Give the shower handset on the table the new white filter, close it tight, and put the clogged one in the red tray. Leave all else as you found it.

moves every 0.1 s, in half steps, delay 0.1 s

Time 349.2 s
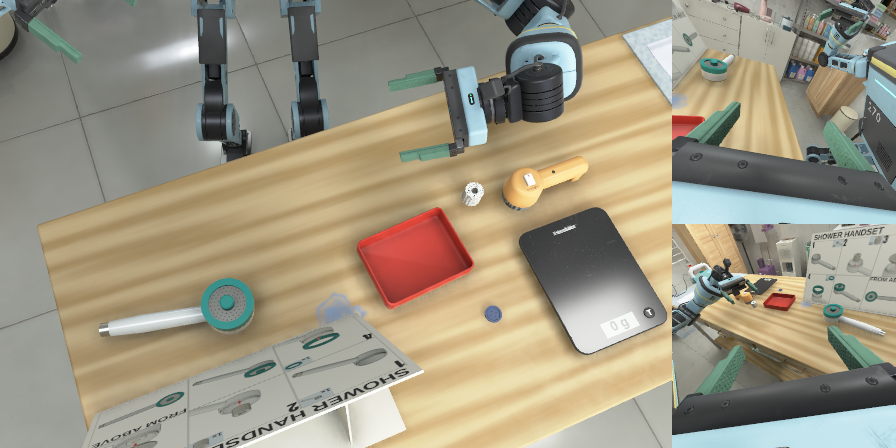C566 R426677399579539452448499414110e336717428 L531708383404525490487489598110e602726456

hold
R500494500e492488510 L500494500
R499478503e484464523 L501478502e492494497
R499462503e480444529 L501460502e487484495
R501454502e482438528 L498454501e486474493
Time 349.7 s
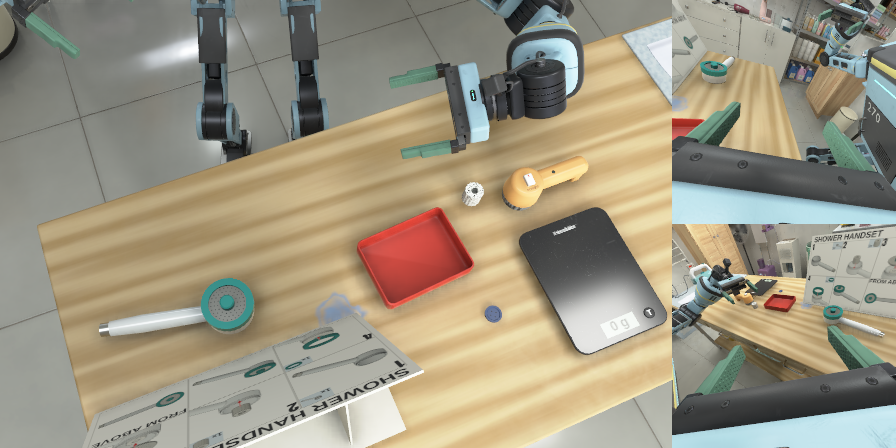C566 R426673399579539452448499414110e334713430 L531704384404525490487489598110e601725456

R500456500e485440525 L499456498e489468494
R499464498e488450521 L499466498e490474498
R501480497e490466518 L502480499e492486497
Re494486511 Le495500498
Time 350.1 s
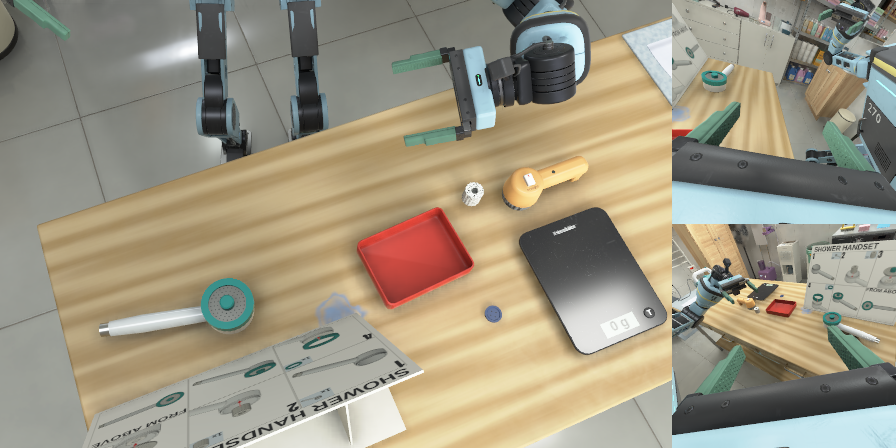C566 R426664399579539452448499414110e331700435 L530695384404525490487489598110e599719455

hold
hold
hold
hold
B502498501
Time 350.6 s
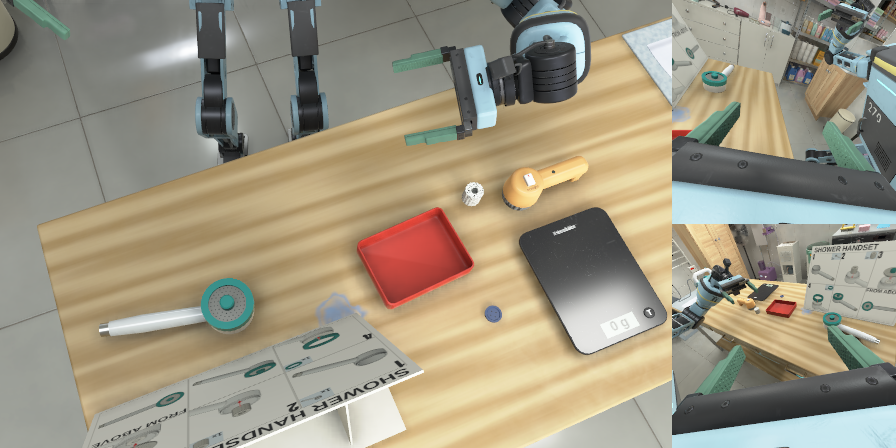C566 R426664399579539452448499414110e330699436 L531695383404525490487489598110e598719455

L499500498 B506494505
B513487511
B520481517
B526475522
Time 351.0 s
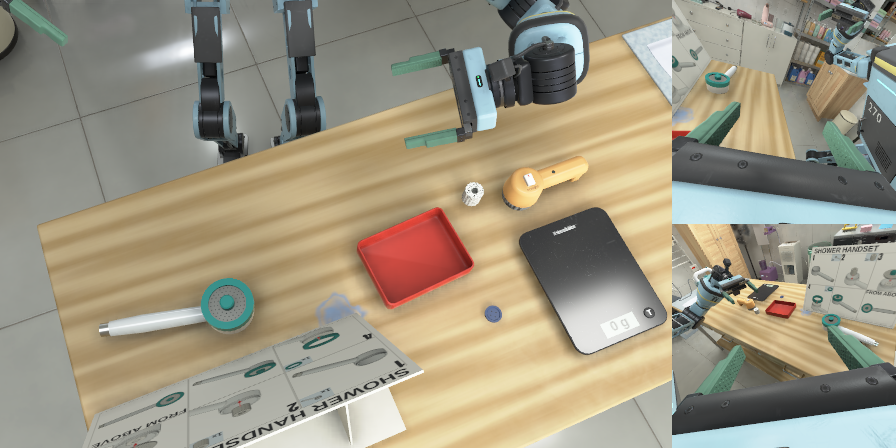C566 R425664394580539454450499413110e329698431 L530695381404525488484489598110e596719454

B530471526
B533468528
B535467529
R499500498 B536466530
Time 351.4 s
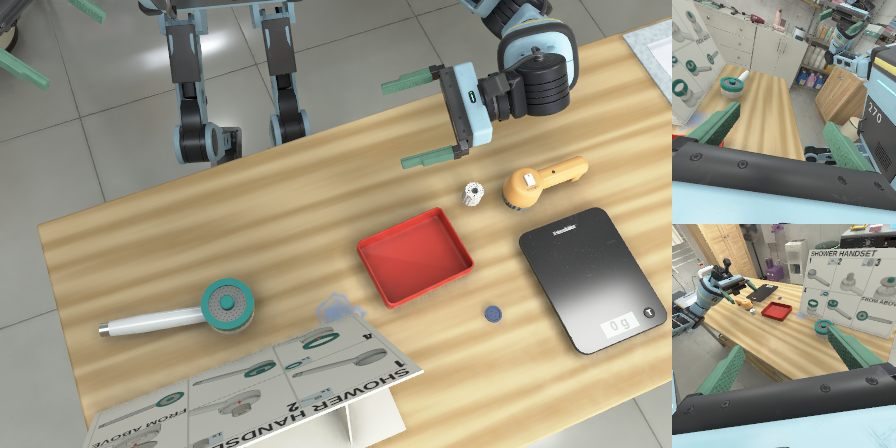C566 R421664377583539460457499410110e323698408 L527695372405525480477489597110e588719450

B534467529
B531470526
B527475522
L502500504 B522480518
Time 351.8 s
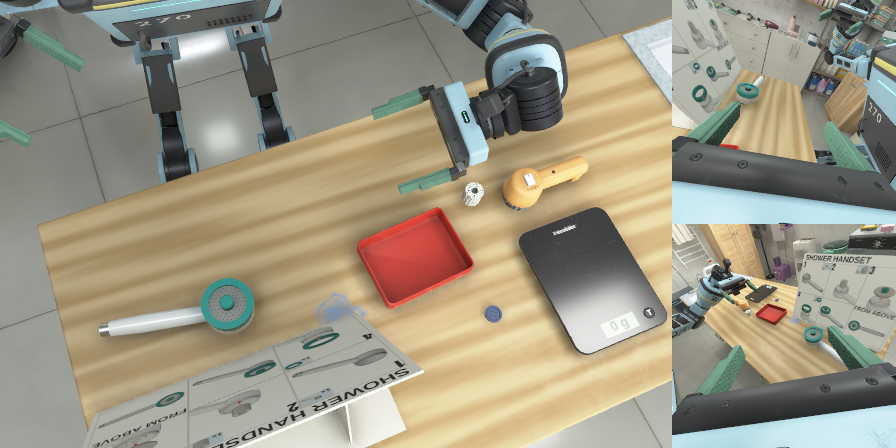C566 R419664358586539467465499406110e319699381 L525695362407525472469489594110e579719445

B515485514
B508491508
hold
hold
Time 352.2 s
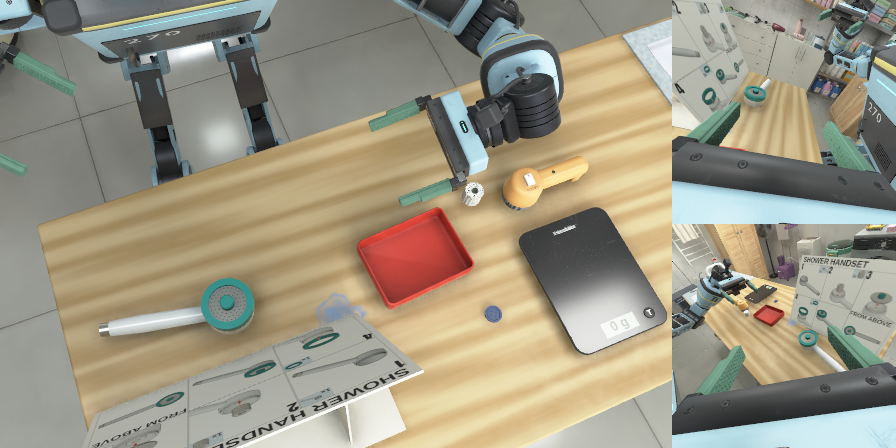C566 R419664350587539470468499405110e318699367 L524696358408525469466489593110e575719442

hold
hold
hold
hold
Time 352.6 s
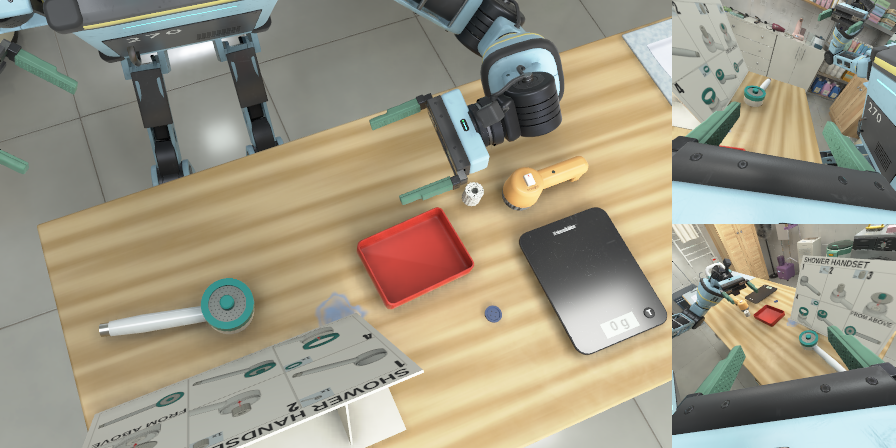C566 R419664351587539470468499405110e318699367 L525696359408525469466489593110e575719443

hold
R504516485503496507460 L480510485503502497486
R509536467506490517500 L459520468507504490500
R516556453507484525500 L437530454514508483500
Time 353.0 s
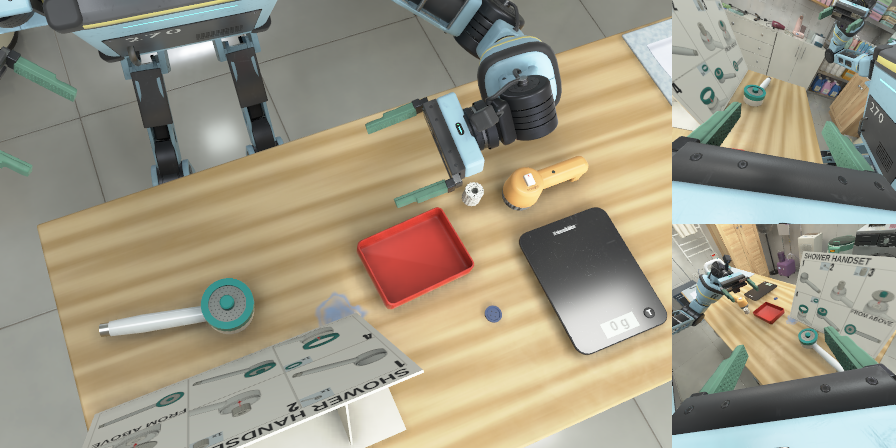C566 R420667349586542473470499405095e318699366 L522697357408527471467488593101e575720441

R522570448506480532500 L422536450518510476500
R526582451502478539500 L415540449521510468500
R526588455500478542500 L414544452523510459500
R524590456492480541500 L416546451523510450500
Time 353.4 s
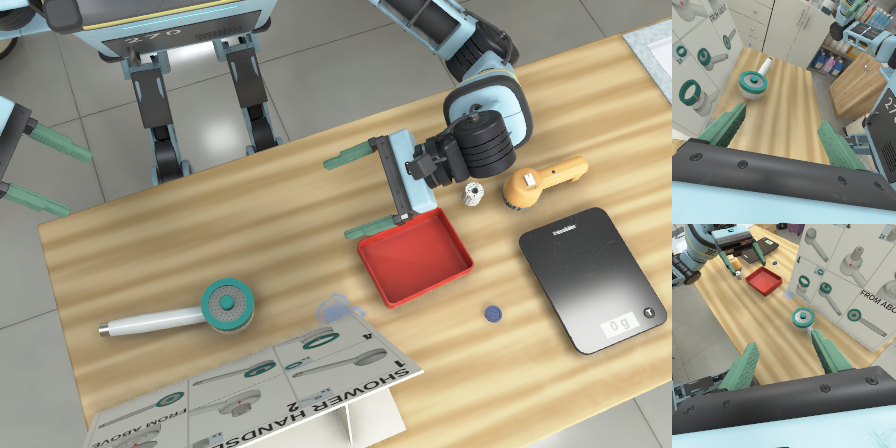C566 R425682338576564487486497401070e328701358 L506705346414548483471481594096e570717423

R519588456486480537500 L419546449521508446500
R513588452480484533500 L423546447518506443500
R511588447477488526500 L425546447514506439500
R510584445476488515500 L425544447507508439500
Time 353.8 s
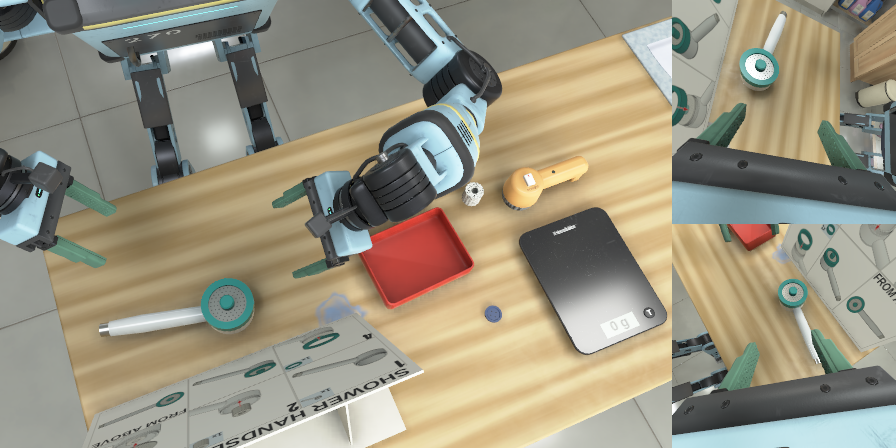C566 R429701328558580488501484401070e337704351 L489715334439579498468477592096e557707399

R511582447477486508500 L425544447503510439500
R515578456484484503500 L427542448497512442500
R517574466490484502500 L434538451493516446500
R518562476496486502500 L448530458490516454500
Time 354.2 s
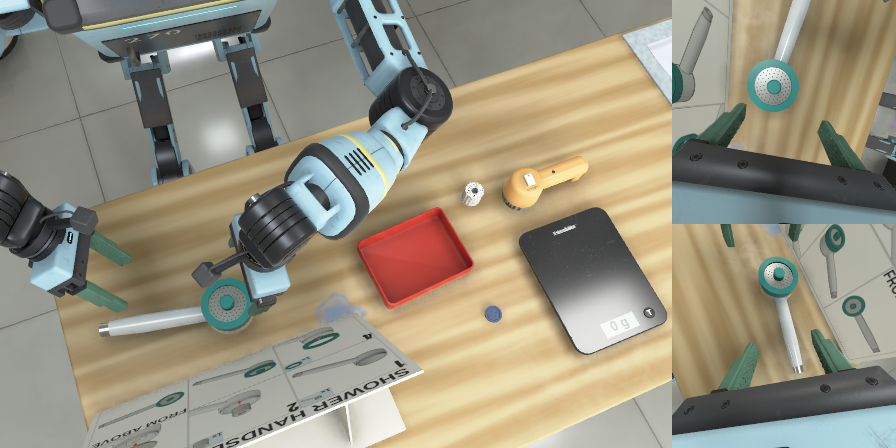C566 R432719317555582484514472405070e339710352 L474724323478598504469489594096e534694380

R513548485500490500500 L460522466490514465500
R507526492 L477512480493508481500
hold
hold
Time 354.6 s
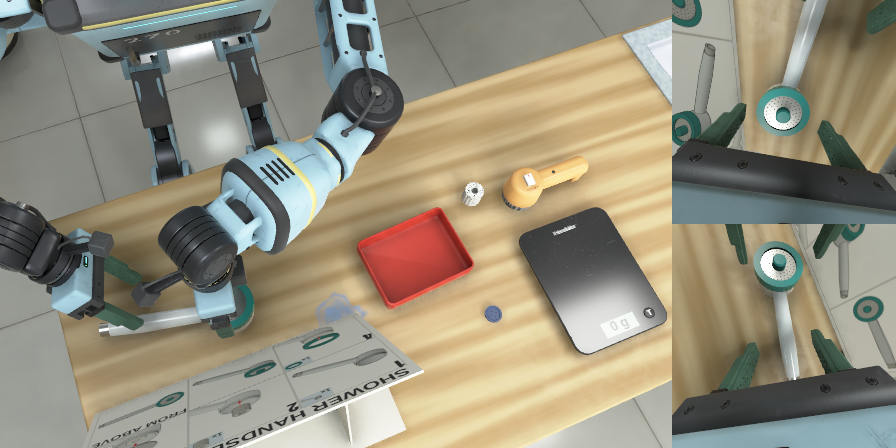C566 R434728314556582486520471406070e341715353 L467728317500600500475500597096e516687374

R501498502
hold
hold
R489518494500502500469 L505522502500500500494
R479536488498506501500 L511542504
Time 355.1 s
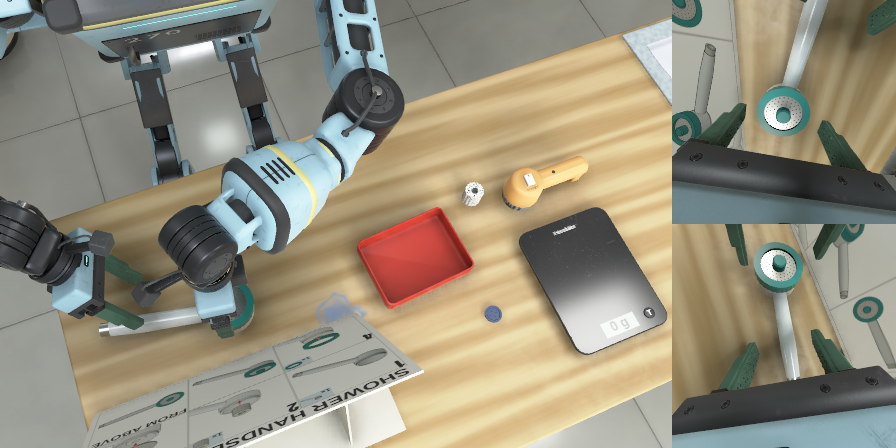C566 R434727315556582486519471406070e341715353 L467728317500600500475500597096e516688374

R484550483500506500500 L509546500
R496552482 L504536500
R502546486 L500522500
R502534490
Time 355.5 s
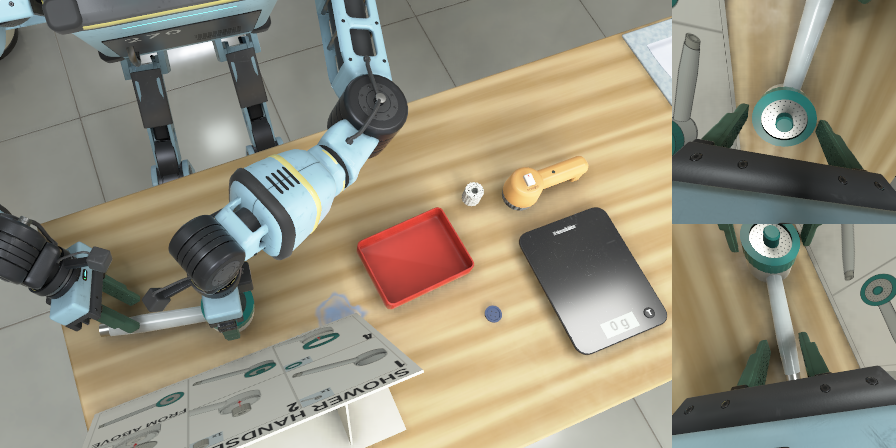C566 R431737311555582484517471406039e339718356 L468737317500600500475500597090e518692375

R502518495
hold
R500500500
hold
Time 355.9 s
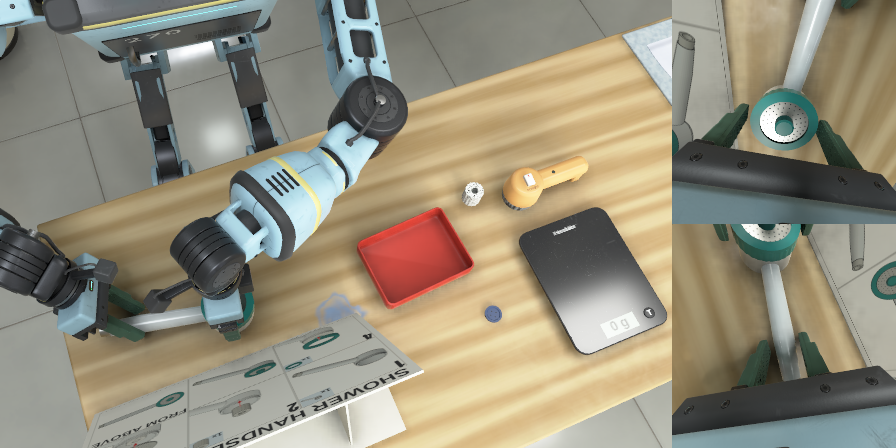C566 R432742310555582484516471406039e339720357 L468738317500600500475500597090e518693375

R500500500500500500461 L500500500500500500460
L500500500500500500460
R500500500 L500500500500500500460
L500500500500500500490
L500500500500496500490
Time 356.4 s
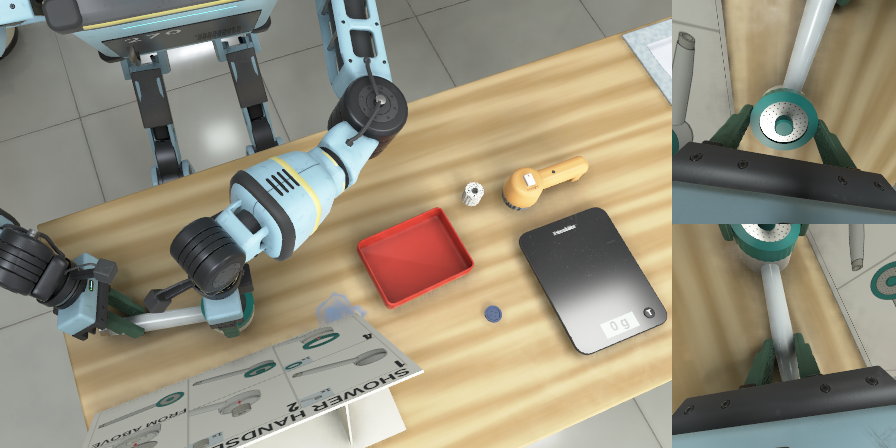C566 R432741310555582484516471406026e339720357 L468738317500600500475500597079e518693375

L500500500500480500490
L500500500500460500500
L500500500500440500500
L500500500500422500500
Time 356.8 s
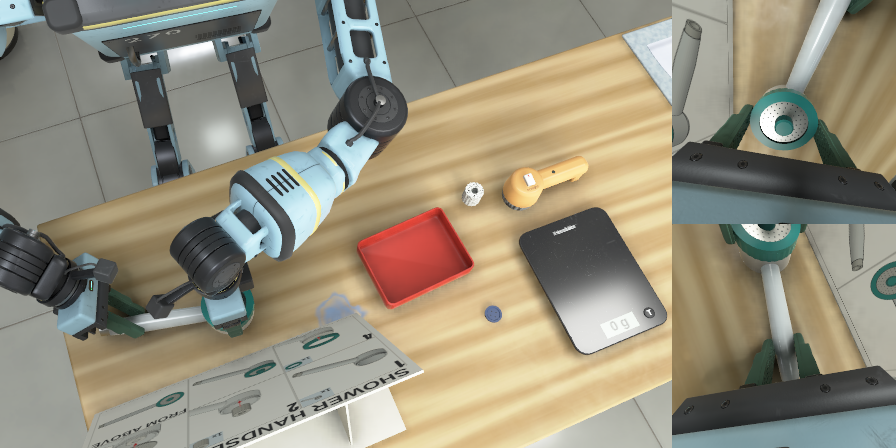C566 R432741310555582484516471406026e339720357 L468738317500600500461500592079e518693375

L500500500501406502500
L500500500501392502500
L500500500499386503500
L500500500499386503500e496518502
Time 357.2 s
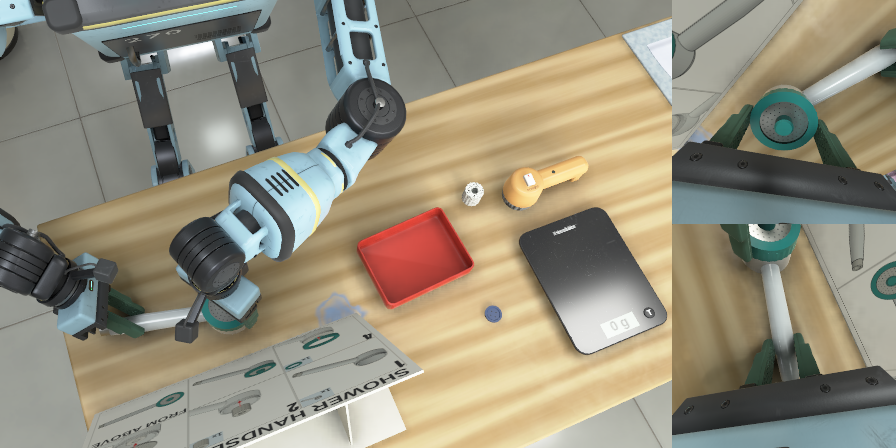C566 R432741310555582484516471406026e339720357 L468738317500600500412500548079e517694375

L500498500501386502500
L500498500501386502500
L500498500499386503500
L500498500499386503500
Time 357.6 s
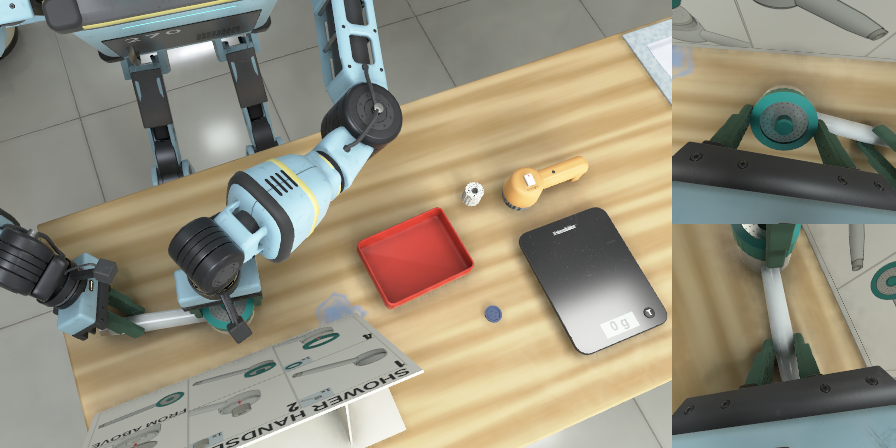C566 R432741310555582484516471406026e339720357 L468738317501600500406501466079e516697375

L499498498500386504500
L499498498499386503500
L499498498497386503500
L500498500497386503500
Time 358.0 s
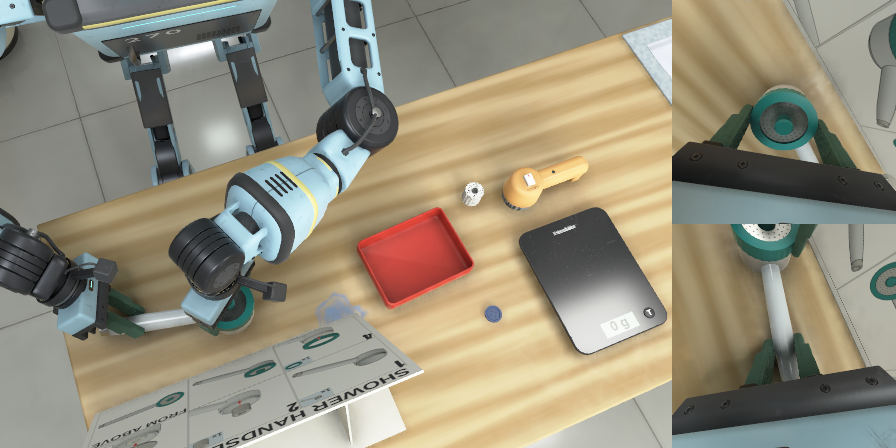C566 R432741310555582484516471406026e339720357 L468738317501600501463501407079e514700375

L500498500496386502500
L499498498498392501500e491520504
L499500498498432501500
hold
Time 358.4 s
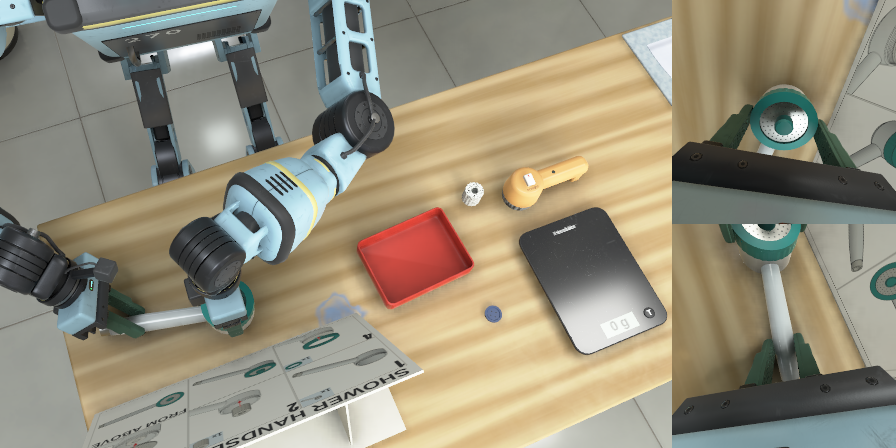C566 R432741310555582484516470406026e339720357 L468738317500600501543500410079e513703376

hold
hold
L502500499498500501510
L502500499498500501508
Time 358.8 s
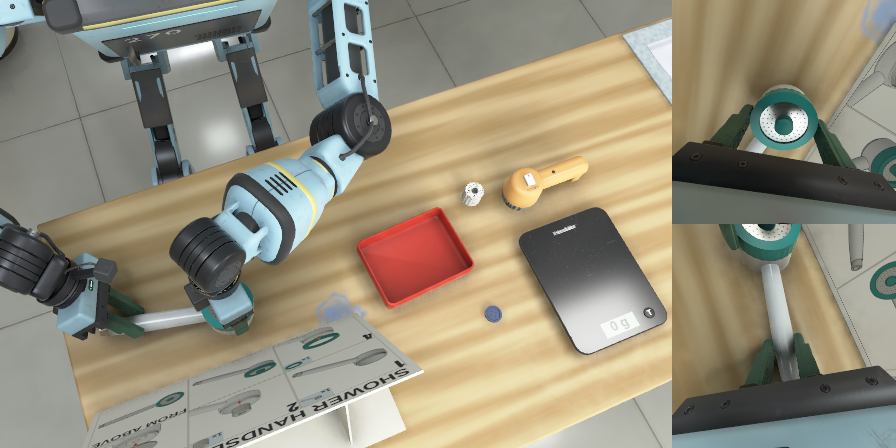C566 R432741310555582484516470406026e339720357 L468738317500600500553501415080e513704376

hold
L498500501
L498500501499526498500
L500500500499570498500
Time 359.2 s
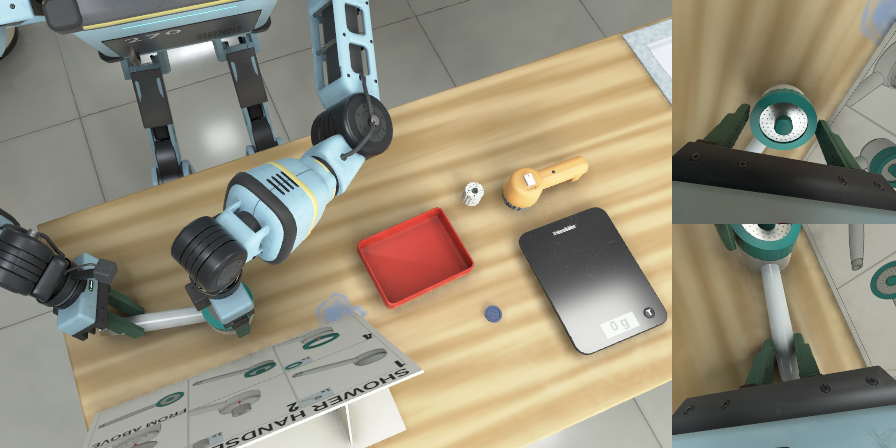C566 R432741310555582484516471406026e339720357 L468738317500600500551500414087e513704376

L500500500499600498500e522460494
L500500500501608497500
L502498499502610499500
L498502501500612500500
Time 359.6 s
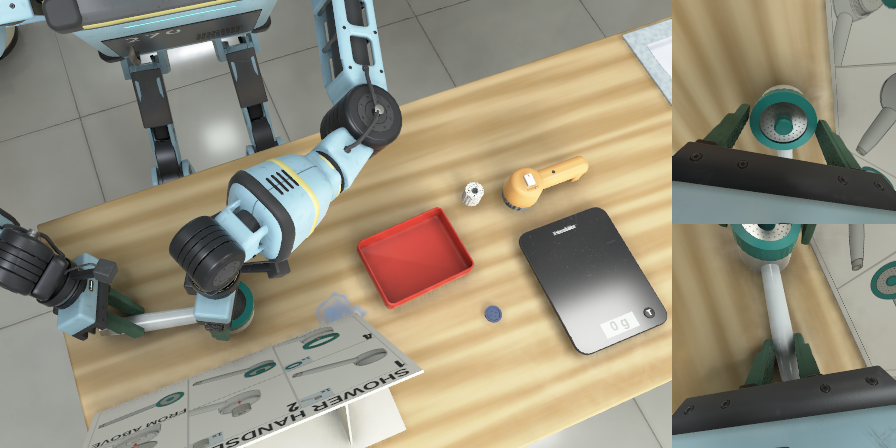C566 R432741310555582484516471406026e339720357 L469737317501600500482500402087e516698375

L500500500500612500500
L501500502500612500500
L500498500500612500500
L500500500499612498500
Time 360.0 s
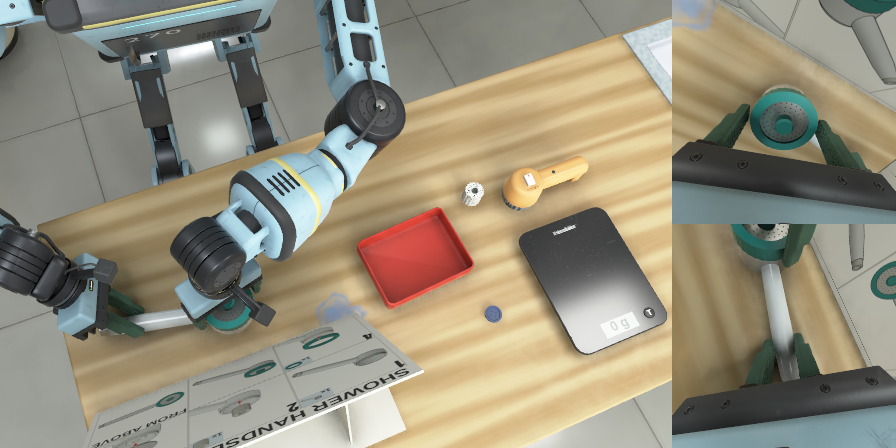C566 R432741310555582484516471406026e339720357 L468737317499600500415500447087e517695375

L500500500499612498500
L500500500500612500500
L500500500500612500500
L500500500499610498500
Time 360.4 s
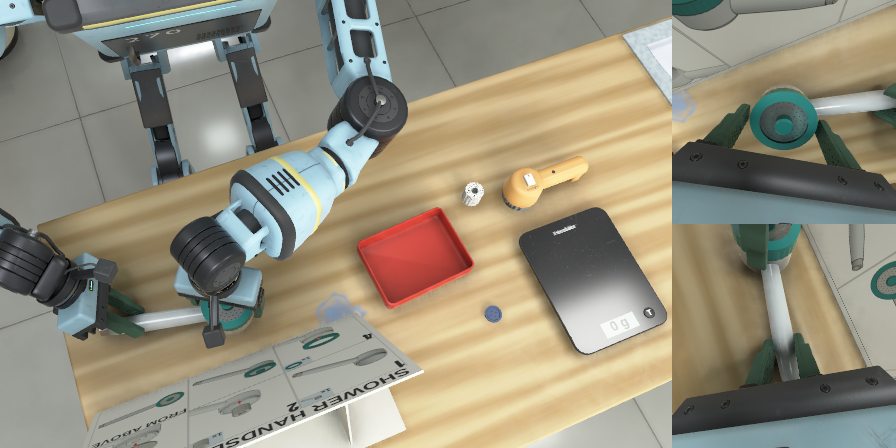C566 R432741310555582484516471406026e339720357 L468737317500600500404500527087e518693375

L500500500499610498500
L500500500500612500500
L500500500500612500500
L500500500500612500500
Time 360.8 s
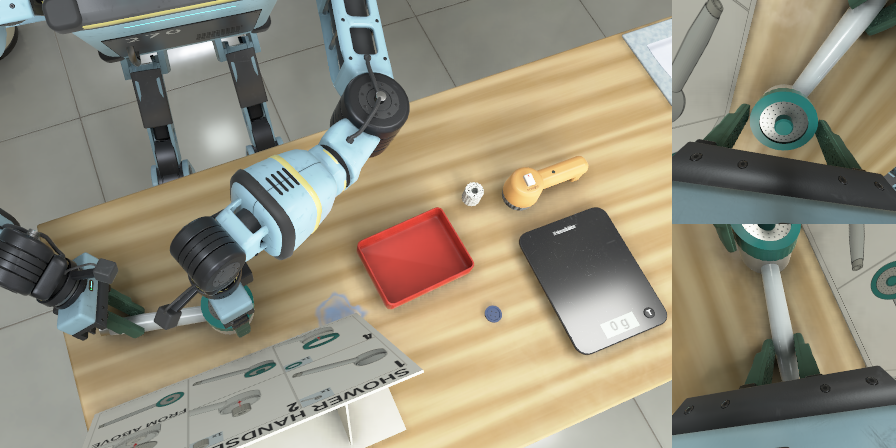C566 R432741310555582484516471406026e339720357 L468737317500600500455500589087e518691375

L500500500501612497500
L500500500499612498500
L500500500500612500500
L502500499500610500500
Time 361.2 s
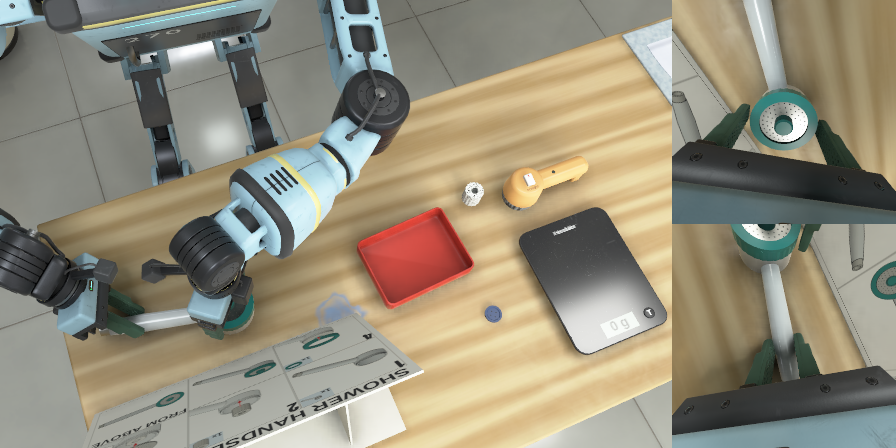C566 R432741310555582484516471406026e339720357 L468737317500600500535500594087e518689375

L500500500499610498500
L500500500499612498500
L500500500501612497500
L500500500502612499500
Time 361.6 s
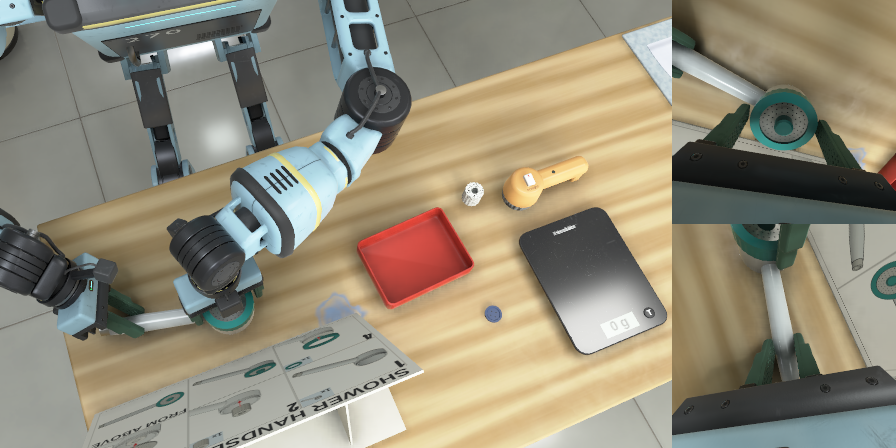C566 R432741310555582484516471406026e339720357 L469737317500600500593500538087e519688375

L500500500500612500500
L500500500500612500500
L500500500499586498500
L500500500499542498500
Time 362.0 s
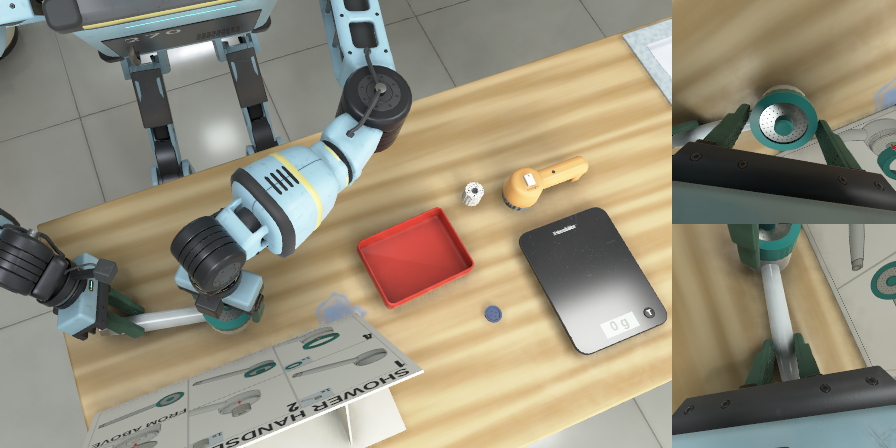C566 R432741310555582484516471406026e339720357 L468737317500600500591500459087e519687375

L500500500500510500500
hold
hold
L500500500500500500460
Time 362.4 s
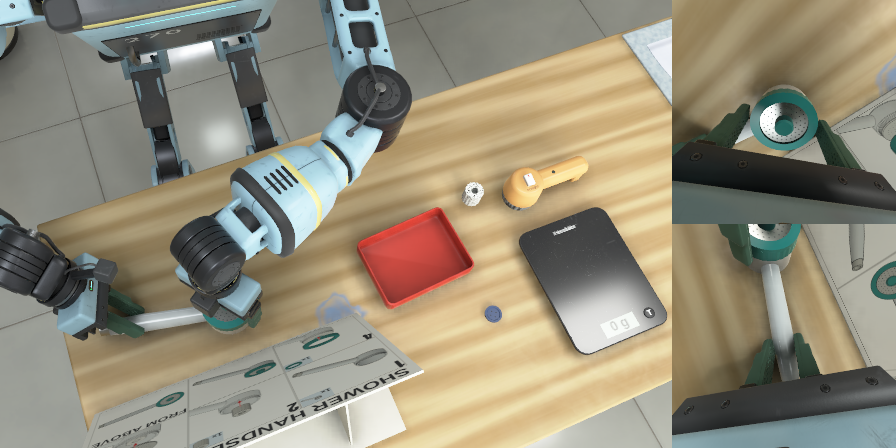C566 R432741310555582484516471406026e339720357 L468737317500600500586500450087e519687375

L500500500500500500460
L500500500500500500460
L500500500500500500490
L500500500500474500490
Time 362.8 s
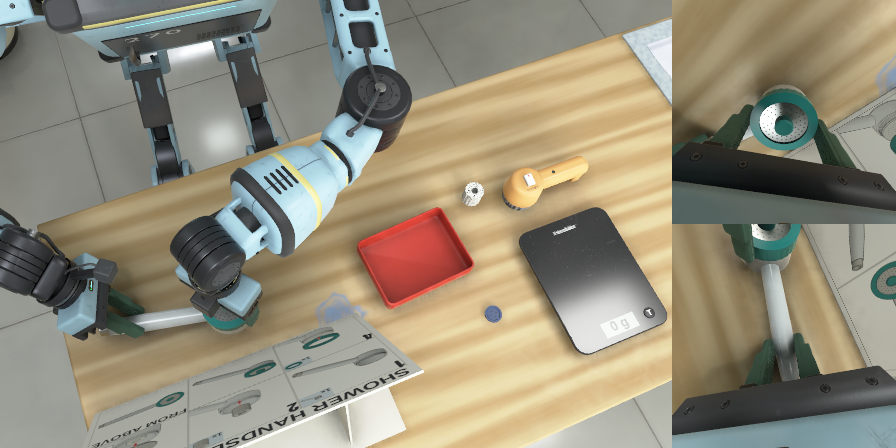C566 R432741310555582484516471406026e339720357 L468737317500600500586500450079e519687375

L500500500500426500490
L500500500501392502500
L500500500501382502500
L500500500501380502500
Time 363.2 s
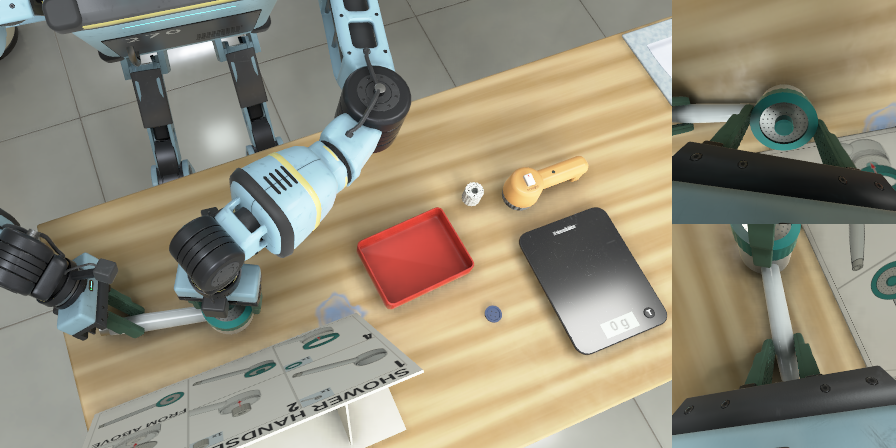C566 R432741310555582485516471406026e339720357 L468737317500600500600500504079e519687375

L500500500501380502500
L500500500499380503500
L500500500499380503500e503512501
L500500500499380503500
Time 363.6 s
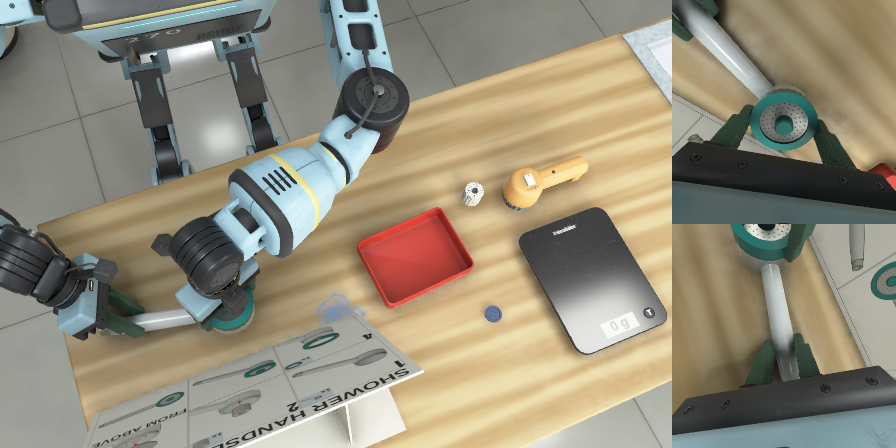C566 R432741310555582484517471406026e339720357 L468737317501600500560499580079e518688375

L499500498499378503500
L499500498499380503500
L500500500499380503500
L500500500498380501500
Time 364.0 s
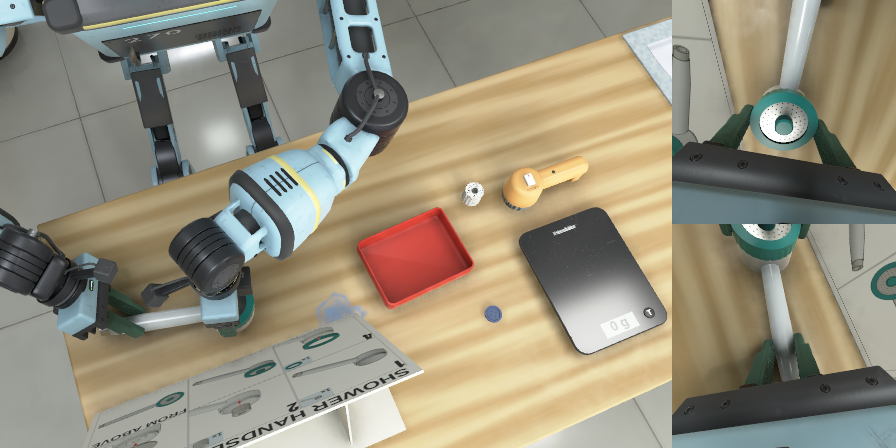C566 R432741310555582484517471406026e339720357 L468737317500600501475499597079e518690375

L500500500498380501500
L500500500498382501500
L500500500500380500500
L500500500500380500500
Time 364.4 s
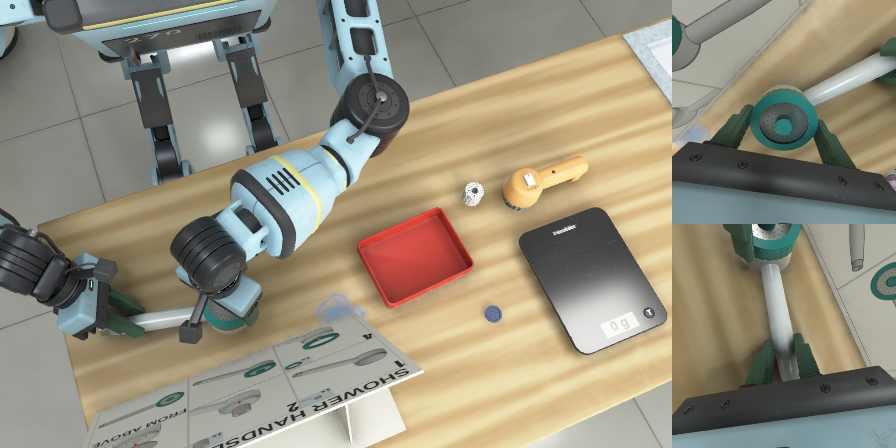C566 R432741310555582484517471406026e339720357 L468737317500600500409500542079e518691375

L500498500500380500500
L500498500500380500500e494516501
L500498500500380500500
L500500500501380502500
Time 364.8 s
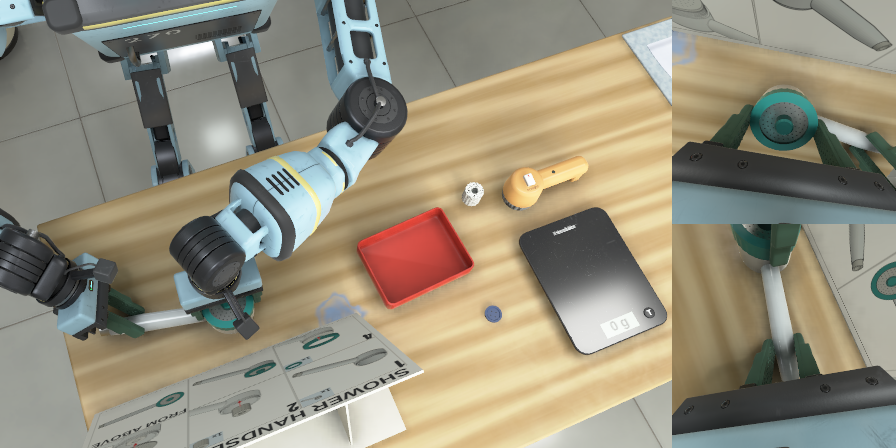C566 R432741310555582485517471406026e339720357 L468737317500600500410500456079e518693375

L500498500501382502500
R500500500 L500498500501380502500
L499498498498380501500
L500498500498380501500
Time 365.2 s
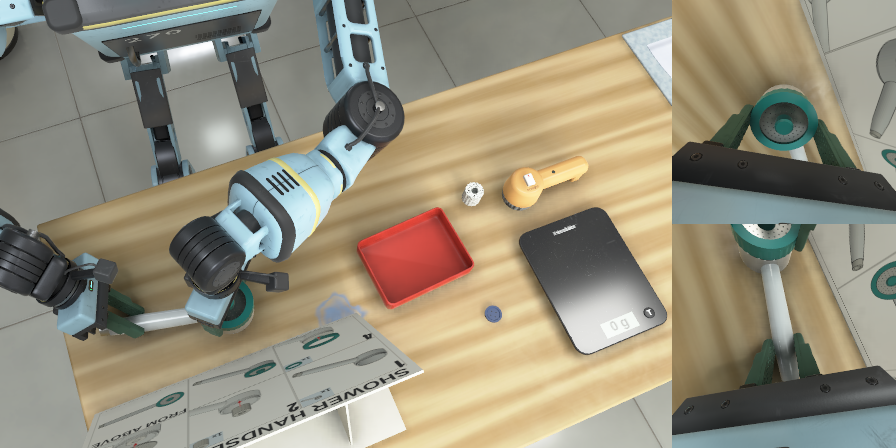C566 R432741310555582484517471406026e339720357 L468737317500600500478500402079e517696375

L500498500499380503500
L500498500501406502500
L500498500500454500500
hold
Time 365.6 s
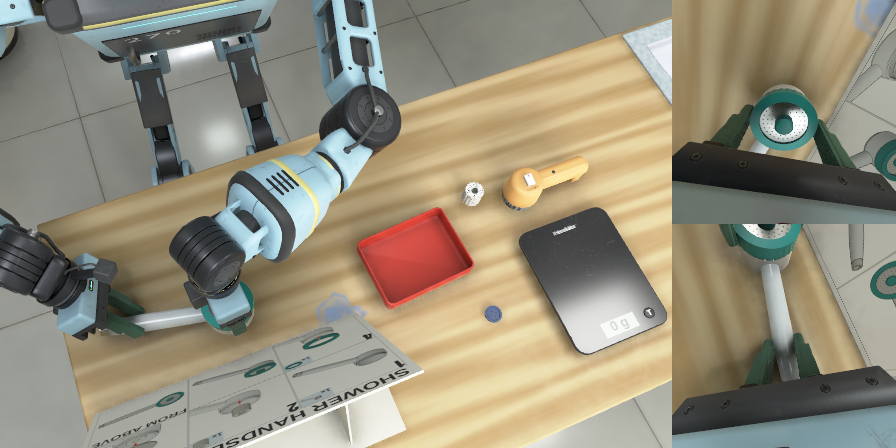C566 R432741310555582484516471406026e339720357 L468737317500600500551500414079e515698375

hold
hold
L500500500500500500510
L500500500500500500509
hold
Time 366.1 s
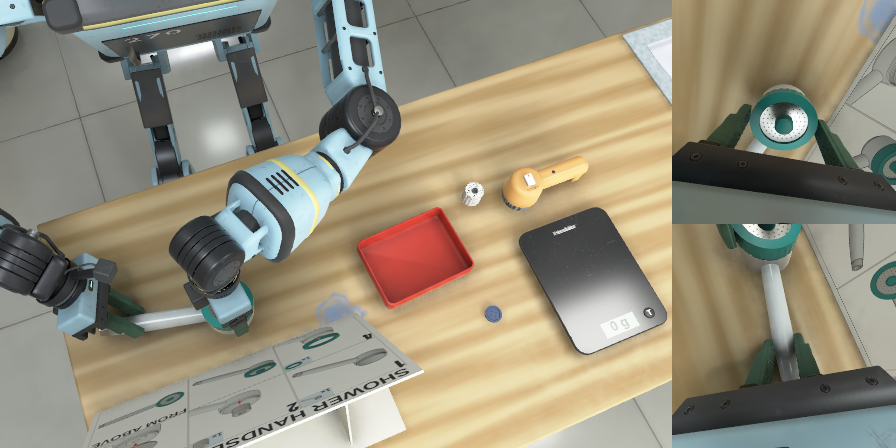C566 R432741310555582484516471406026e339720357 L468737317500600500551500414088e515698375

hold
L500500500500526500500
L500500500500570500500
L500500500500600500500
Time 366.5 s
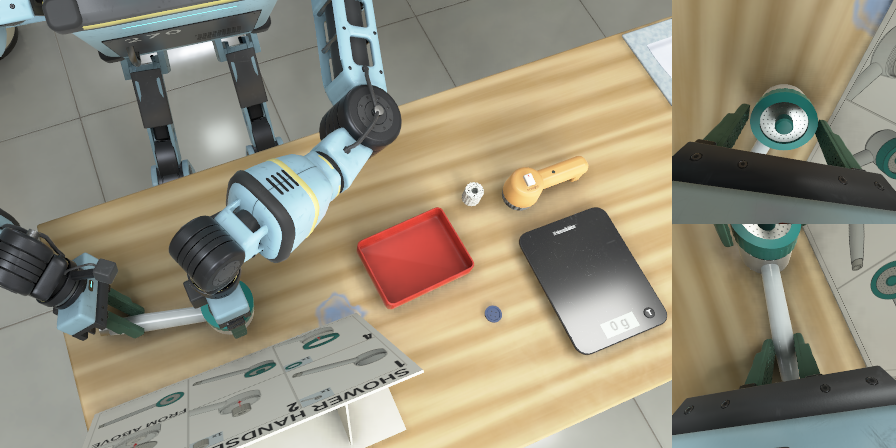C566 R432741310555582484516471406026e339720357 L468737317500600500539500408088e516698375

L500500500499610498500
L500500500499612498500
L500500500500614500500
L500500500500612500500
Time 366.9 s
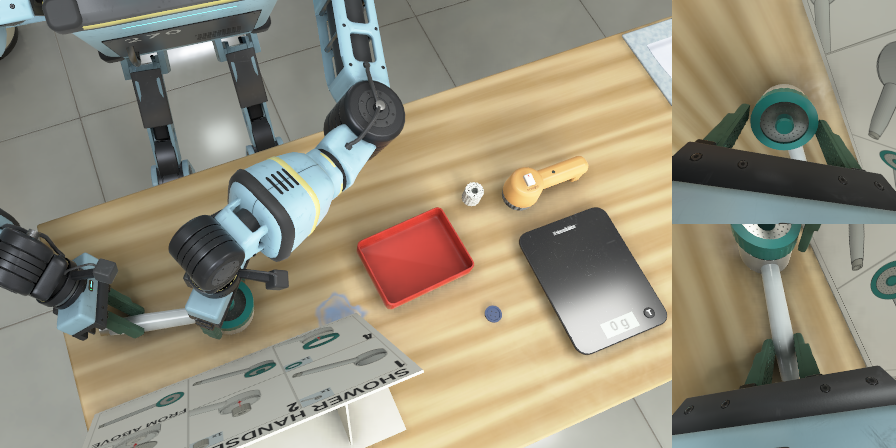C566 R432741310555582484516471406026e339720357 L468737317500600500459500409088e517696375

L502500499499612498500
L500500500499612498500
L500500500500612500500
L500500500500612500500
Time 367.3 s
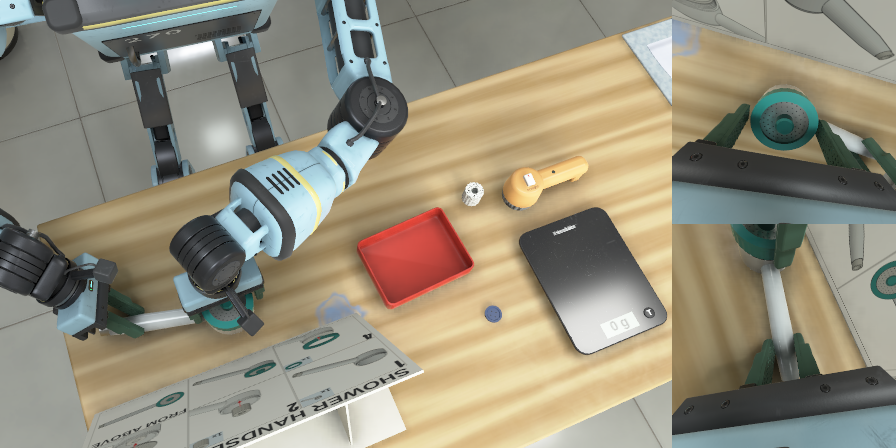C566 R432741310555582484516471406026e339720357 L468737317500600500405500468088e518693375

L500500500499612498500
L498500501499612498500
L500500500499612498500
L502500499502612499500
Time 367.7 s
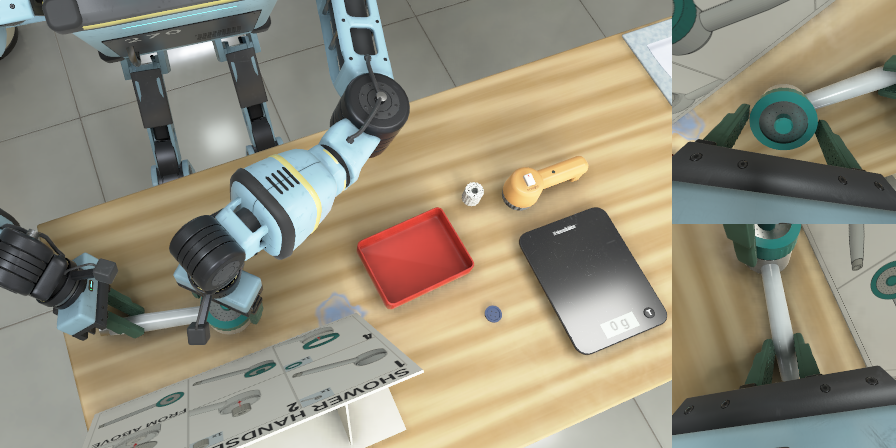C566 R432741310555582484516471406026e339720357 L468737317500600500418500558088e518691375

L500500500502612499500
L498500501500614500500
L500500500499612498500
L500500500499612498500
